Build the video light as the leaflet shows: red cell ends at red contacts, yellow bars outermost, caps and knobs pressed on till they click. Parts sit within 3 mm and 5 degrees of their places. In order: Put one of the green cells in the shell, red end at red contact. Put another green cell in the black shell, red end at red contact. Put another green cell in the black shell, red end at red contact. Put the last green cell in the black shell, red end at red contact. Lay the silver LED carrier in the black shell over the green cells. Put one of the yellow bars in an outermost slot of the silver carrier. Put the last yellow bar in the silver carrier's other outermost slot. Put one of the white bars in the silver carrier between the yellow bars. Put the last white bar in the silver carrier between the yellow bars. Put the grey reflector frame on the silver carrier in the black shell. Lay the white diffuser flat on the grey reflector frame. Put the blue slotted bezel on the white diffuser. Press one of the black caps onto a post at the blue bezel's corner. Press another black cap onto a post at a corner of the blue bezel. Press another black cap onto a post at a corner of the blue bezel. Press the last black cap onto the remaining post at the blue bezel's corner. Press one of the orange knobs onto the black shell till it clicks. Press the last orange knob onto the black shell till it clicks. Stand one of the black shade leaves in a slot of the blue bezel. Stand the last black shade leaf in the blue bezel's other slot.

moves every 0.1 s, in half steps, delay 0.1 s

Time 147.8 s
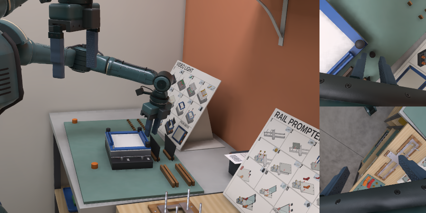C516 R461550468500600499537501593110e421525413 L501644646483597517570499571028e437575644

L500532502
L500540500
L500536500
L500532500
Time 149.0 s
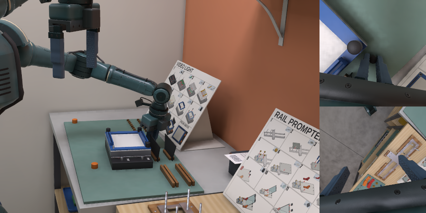C516 R461550468500600499537501593110e421525413 L501654647484597518570498571015e438580642

L500496500
L502476500
L507452494
L518430481
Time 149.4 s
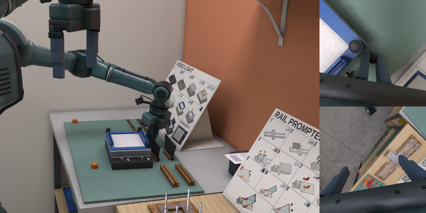C516 R461550468500600499537501593110e421525413 L502649646484597518570498571015e438578643

L526420465500502500500
L518426442500504500500
L499442422500504500500e510476498
L472462412e496482509
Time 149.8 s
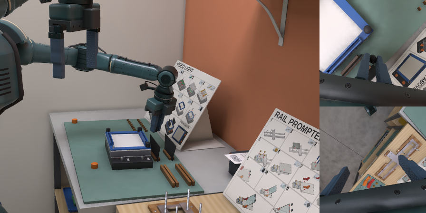C516 R461550468500600499537501593110e421525413 L505634635485597519572498570015e440573642

L448478416498502500500
L430490421499502502500
L423496425499502502500
L420502427499502502500
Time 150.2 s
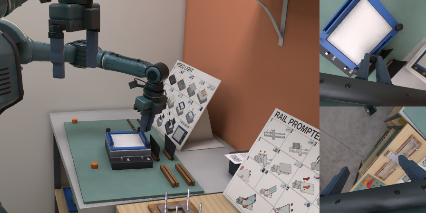C516 R461550468500600499537501593110e421525413 L494631620485597519573498569015e437572645

L417506432
L418510438500502502500
L425512447
L444514458
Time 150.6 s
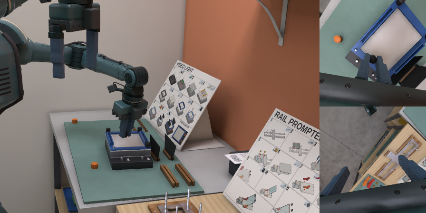C516 R461550468500600499537501593110e421525413 L478632606485597520574498567015e433574648

L463516474498500500500
L483512488
L493506496
hold
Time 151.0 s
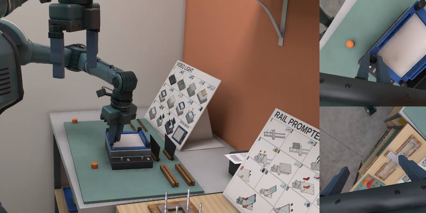C516 R461550468500600499537501593110e421525413 L471635602485597519574498567015e431576649

hold
L500510500e502496500
L500522500
L500524500
